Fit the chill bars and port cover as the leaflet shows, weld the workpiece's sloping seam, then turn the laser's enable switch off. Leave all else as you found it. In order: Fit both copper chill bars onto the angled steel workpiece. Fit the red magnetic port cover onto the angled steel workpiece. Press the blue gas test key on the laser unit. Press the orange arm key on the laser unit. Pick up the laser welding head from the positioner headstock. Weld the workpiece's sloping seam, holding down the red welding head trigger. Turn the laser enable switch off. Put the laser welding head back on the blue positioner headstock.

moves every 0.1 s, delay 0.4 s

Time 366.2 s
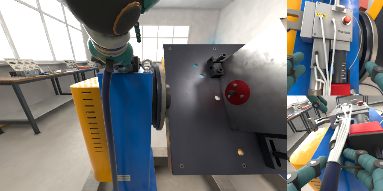C520 R477503333475531592596517520023t500480646i512521647m488520646e552441286 L482484361519587546598478502099t500558645i512442647m488443647e421464288 E500520

Ri500499500m500499500
Rt500508497i500494498m500495497
Rt500517493i500486495m500488494
Rt500525488i500480492m500481491
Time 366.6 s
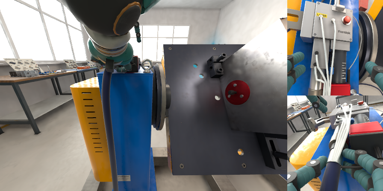C520 R477503333475531592596517520020t500480645i512520647m488514647e552441286 L482484361519587546598478502099t500558645i512442647m488443647e421464288 E500520

Rm500483493
Rt500523489
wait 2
R500496499
R500491499
R500485500
R500479501e503486494
R500479501
R499479501
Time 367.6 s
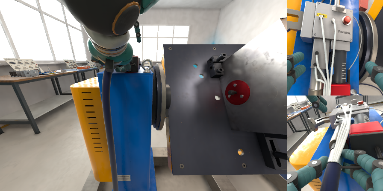C520 R477503333476532592597517520015t500483644i512518646m488512646e552441285 L482484361519587545598478502099t500558645i512442647m488443647e421464288 E500520

R499479500501499500500
R500479499
R500483499
R500489498t500523489m500482492
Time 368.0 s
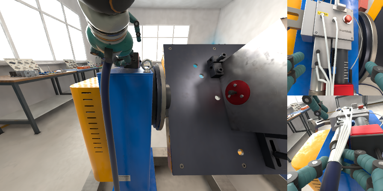C520 R477498334476531592597517520015t500483644i512518646m488513646e553437284 L482483361519587546598478501099t500558645i512442647m488443647e421463287 E500520

hold
hold
R499497498
hold
